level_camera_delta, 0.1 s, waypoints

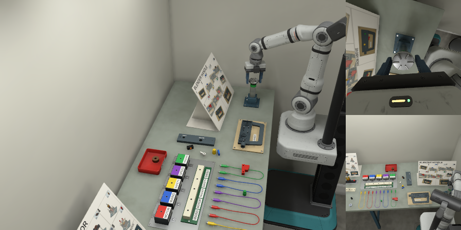R 413 1114 1822, 0 100 0, 100 0 4, 64. Base. Camera 1269, -3 59 81, 100 5 0

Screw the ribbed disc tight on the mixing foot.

R500500500500525500461 B500500500
